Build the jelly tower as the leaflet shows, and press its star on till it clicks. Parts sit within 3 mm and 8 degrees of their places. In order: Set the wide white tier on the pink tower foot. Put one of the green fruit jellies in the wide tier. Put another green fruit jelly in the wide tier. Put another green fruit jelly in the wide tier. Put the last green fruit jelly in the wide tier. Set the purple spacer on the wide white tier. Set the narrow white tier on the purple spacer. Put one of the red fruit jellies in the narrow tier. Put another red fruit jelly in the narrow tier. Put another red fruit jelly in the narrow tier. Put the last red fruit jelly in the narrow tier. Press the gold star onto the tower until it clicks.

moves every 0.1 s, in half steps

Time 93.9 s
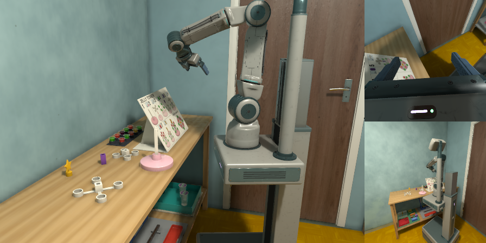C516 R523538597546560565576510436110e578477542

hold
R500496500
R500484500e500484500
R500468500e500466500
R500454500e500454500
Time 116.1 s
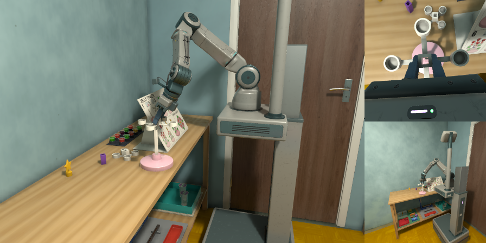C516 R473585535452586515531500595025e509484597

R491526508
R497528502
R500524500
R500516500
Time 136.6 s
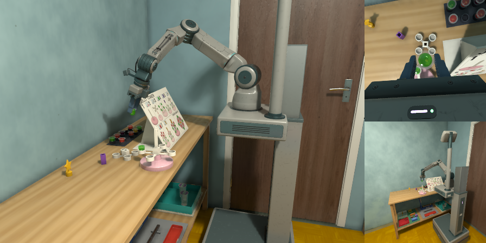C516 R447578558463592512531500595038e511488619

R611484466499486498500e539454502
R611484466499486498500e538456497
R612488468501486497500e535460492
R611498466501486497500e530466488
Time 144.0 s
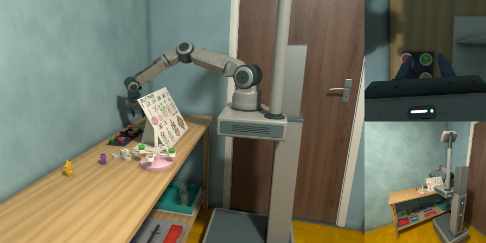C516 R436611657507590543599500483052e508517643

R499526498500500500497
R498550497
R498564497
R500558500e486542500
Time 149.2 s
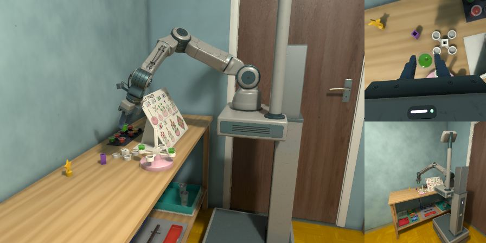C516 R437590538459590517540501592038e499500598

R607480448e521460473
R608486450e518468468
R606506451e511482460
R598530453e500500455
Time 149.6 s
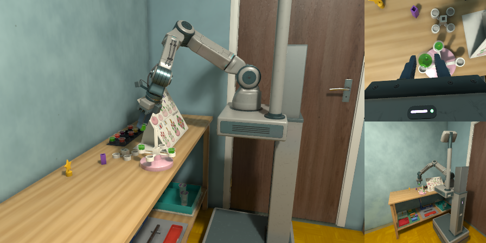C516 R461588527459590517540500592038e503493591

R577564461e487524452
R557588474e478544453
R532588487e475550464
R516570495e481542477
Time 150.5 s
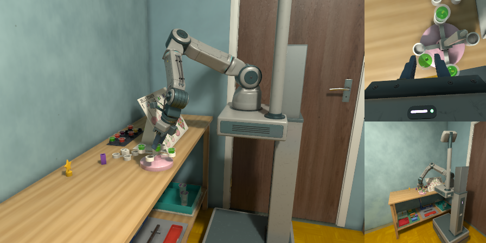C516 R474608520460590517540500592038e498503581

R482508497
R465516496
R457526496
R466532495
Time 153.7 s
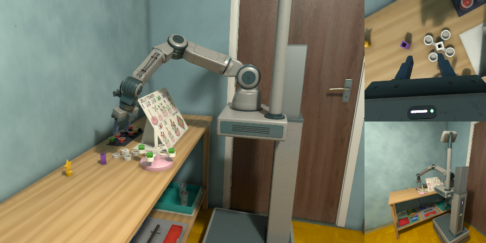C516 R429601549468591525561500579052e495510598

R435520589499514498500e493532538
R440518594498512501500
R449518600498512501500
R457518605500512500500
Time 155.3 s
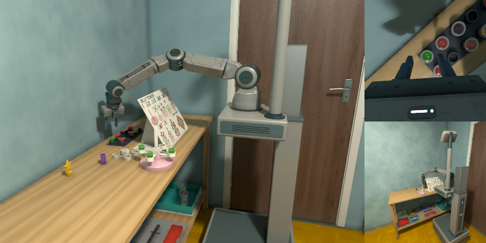C516 R406611603477593529579500562052e494525618

R503564505e495540503
R502558503
R503554501
R502548499
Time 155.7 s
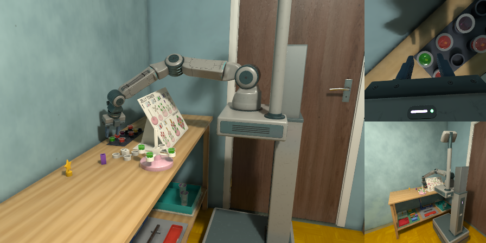C516 R406624604477593529579500562049e493533618

R499530498
hold
hold
hold
hold
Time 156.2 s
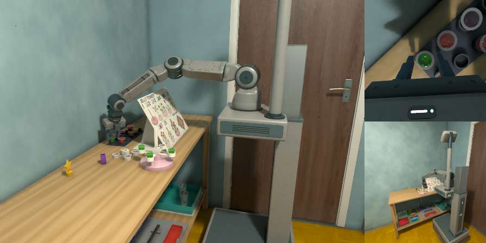C516 R406628604477593529579500562049e492535617

R500500500501500502497
R500500500501500502496
hold
R500498500500500500497
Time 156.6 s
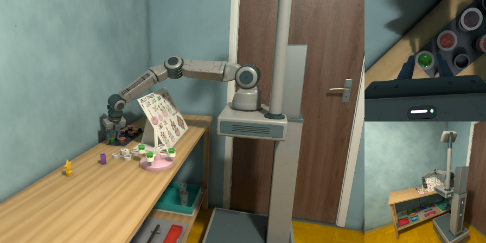C516 R406628604477593530579500562042e492535617

hold
R501500502499500498497
R501500502
R500500500500500500497
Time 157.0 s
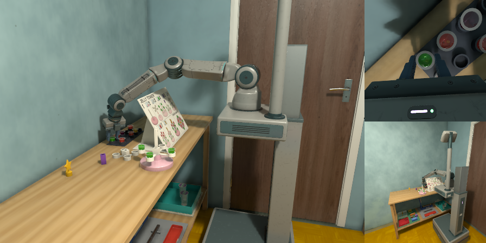C516 R406628604477593529579500562039e492535617

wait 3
R501500502
hold
hold
R499474494
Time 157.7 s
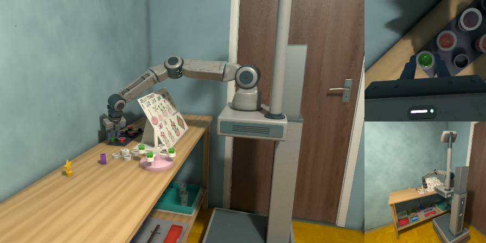C516 R406628604477593530579500562038e492535617

R495448484500498500500
R486428459500494500500
R482430433500488500500e495476470
R474436413500480500500
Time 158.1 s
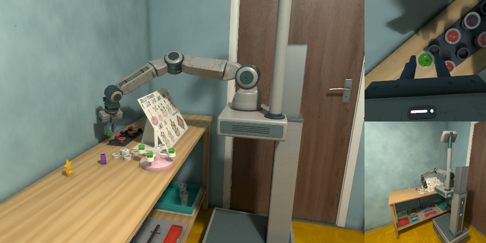C516 R404615594475593528575500566038e492529614

R471442405500476500500
R475444403500474500500
R481444401500474500500
R499440407500474500500
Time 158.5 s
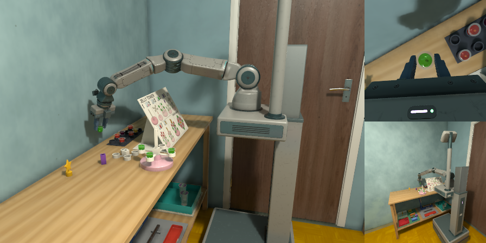C516 R399605577471593524563500577038e490526603

R517436414500476500500e506462480
R549438432500476500500e516442514
R575444451500474500500
R596454476498474501500
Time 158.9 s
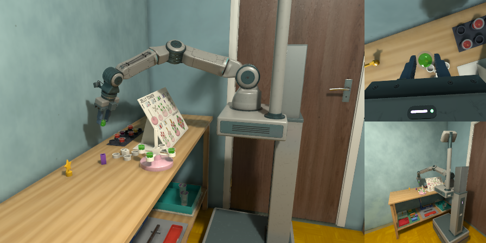C516 R410591561467593518547500589038e493515603

R605460494497474499500
R609466505499476498500e550424565
R610468507499476498500e552432562
R610470507499476498500e556436557
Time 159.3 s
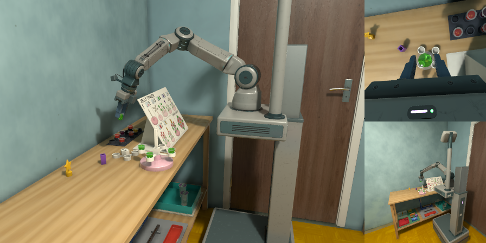C516 R431584562463592511530500595038e503499616

R611470509499476498500e560436552
R611470509499476498500e562438546
R611470509499474498500e566440542
R611474509499474498500e568446538
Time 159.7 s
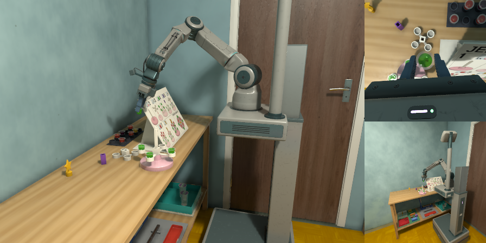C516 R453578563462592505513500599038e516486625

R614484509499476498500e566454534
R611506509499480498500e555464527
R604532508501486497500e536478516
R582566508501492497500e500504504
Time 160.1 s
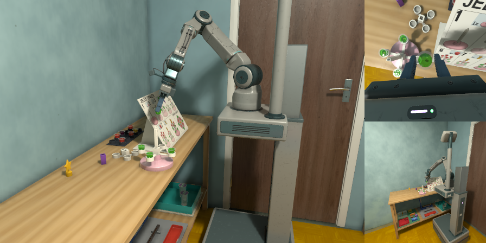C516 R473579564462592501500500600038e527478630

R560590505e466530498
R534604502e440556497
R517606501e431574498
R507590500e439572500
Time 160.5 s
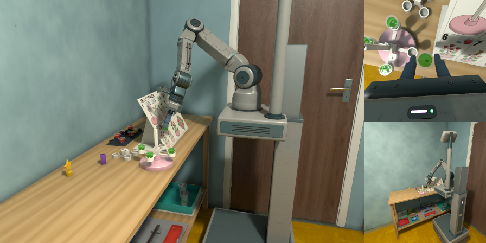C516 R481602565462593500499500600038e517488630

R503568501
R501536502
hold
hold
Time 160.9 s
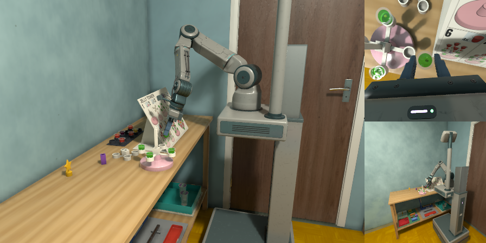C516 R481608565462593500499500600038e511495630

hold
hold
R491506477
R484514456
R479524443501500497500
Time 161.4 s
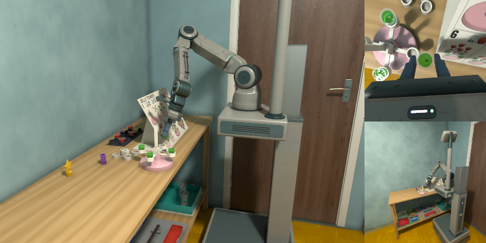C516 R479609561462592500499500600038e508497627

R481530451
R488536470500500500500e466544476
R497538488
R501524497
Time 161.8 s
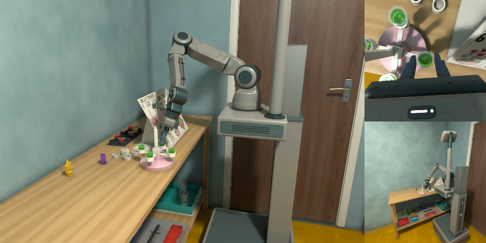C516 R476616554463593500499500600038e501505621

R500508500
R500500500
hold
hold
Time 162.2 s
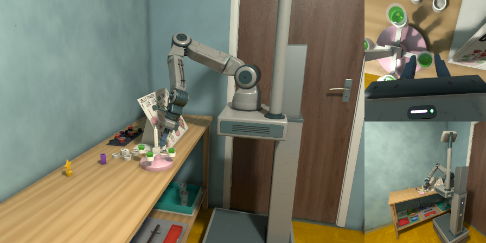C516 R476617554463593500499500600038e501506620

hold
R500500500500500500514
hold
hold
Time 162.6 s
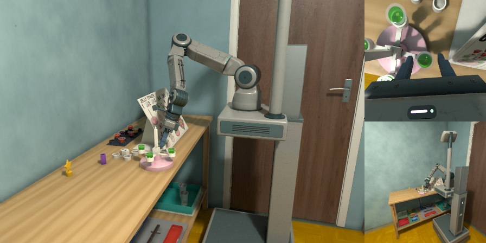C516 R476617554463593500499500600052e501506621

hold
hold
hold
hold
hold
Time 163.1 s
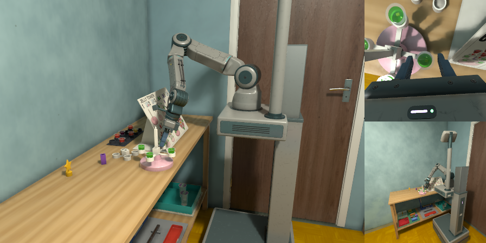C516 R476617554463593500499500600052e501506620

R500472500
R500440500
R497408499500494504500e547424511
R492394498498488508500e558420518
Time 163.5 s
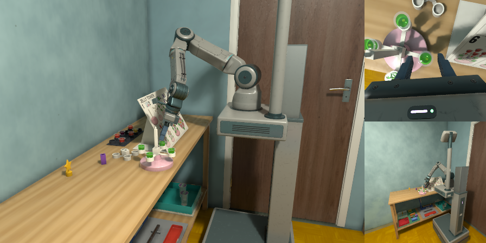C516 R476607554462592499498500600052e506497621

R474396495497486511500e559426515
R450412488498486513500e543448509
R422460480498486513500e504496500
R401508474497484511500e470536493
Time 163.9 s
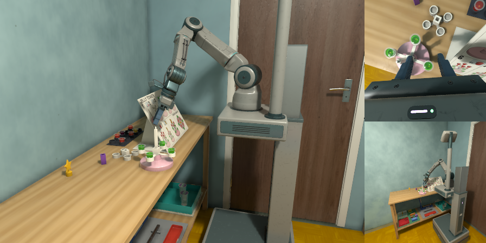C516 R470590552455589495489500599052e514487623

R392538473499484510500e450560488
R390546474497486511500e448568485
R393548475498486513500e451570486
R394548474497484514500e454572484
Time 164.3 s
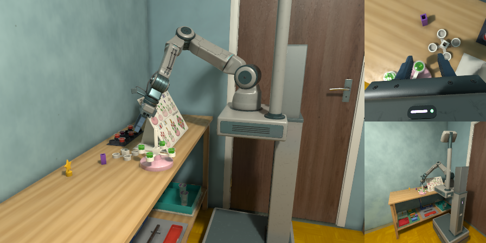C516 R446598546449586489478500597052e504500620

R394548474496484512500e460570480
R394548474496486512500e462572477
R394548474496486512500e464574473
R399546473496486512500e468574471
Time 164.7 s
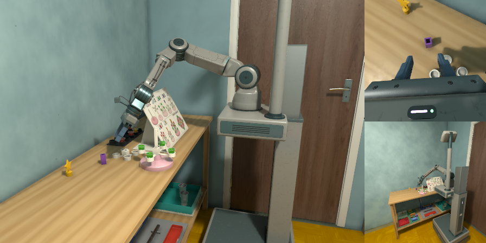C516 R424607541445581481468500595052e496514615

R415538480496488509500e476560473
R437530485498490508500e481546474
R466516491e490530487
Re494516494
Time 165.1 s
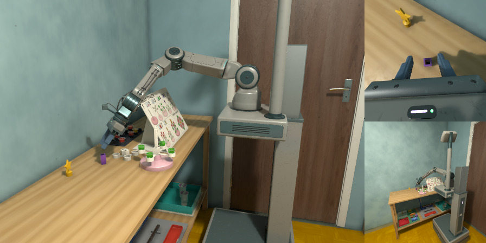C516 R411614538442578476461500592052e492524611

R498500501
hold
hold
Re501488490
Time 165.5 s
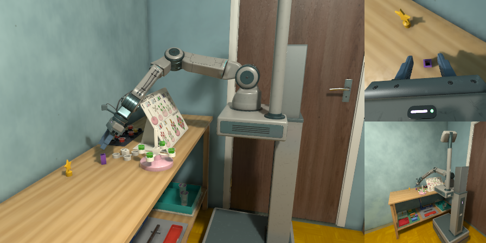C516 R410614538442578476461500592052e492524611

Re503466470
Re505452455
Re507448446
R501500502e507454446
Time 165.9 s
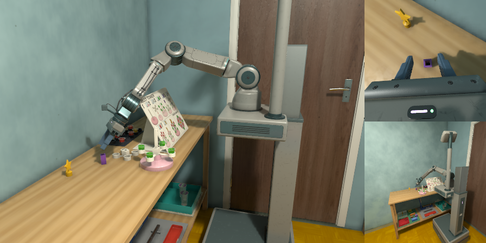C516 R410614537442578476461500592052e493516603

Re508458445
R501500502e508466445
Re507478465
hold
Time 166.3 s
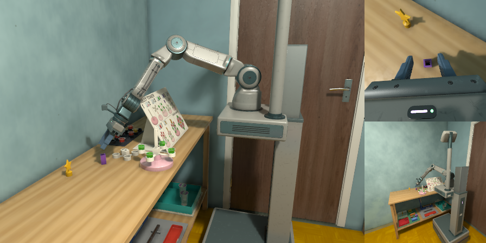C516 R410614537442578476461500592052e494509593

R499500503
hold
hold
hold
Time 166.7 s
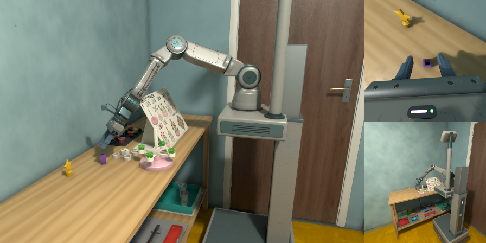C516 R410614538442578476461500592052e494509593

R498524501500500500490
R496550500
R496566500
R496560500
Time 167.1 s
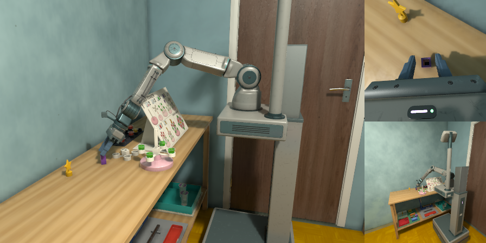C516 R409623538442578476461500592042e492516594

R498554501
R500546500
R500528500
hold
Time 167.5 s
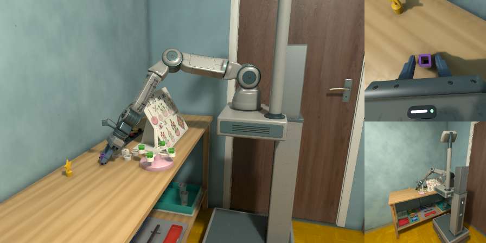C516 R409631538442578476461500592042e490525595

R501500502
hold
hold
R500500500500500500460
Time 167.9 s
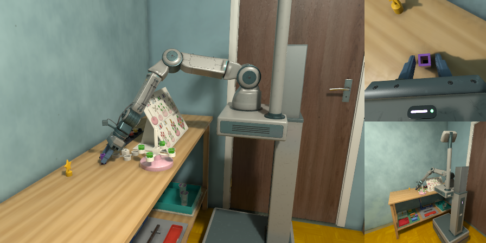C516 R409631538442578476461500592042e490525596

R500500500500500500460
R500500500500500500463
hold
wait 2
R507476493
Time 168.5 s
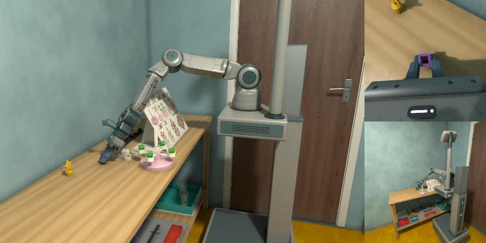C516 R409631538442578476461500592022e490525596

R519452486499502498500
R543436471500512500500
R564442458502520499500
R574444449502526499500
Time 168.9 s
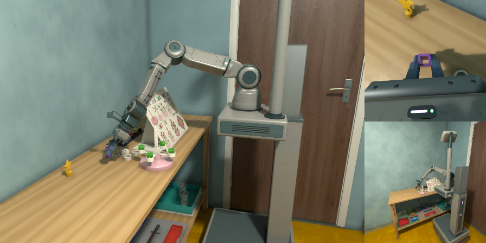C516 R419619531440578481470500595022e492516594

R578444447502528499500
R583442451500528500500e520450464
R585442459500526500500e522450467
R586442472502526499500e526446470
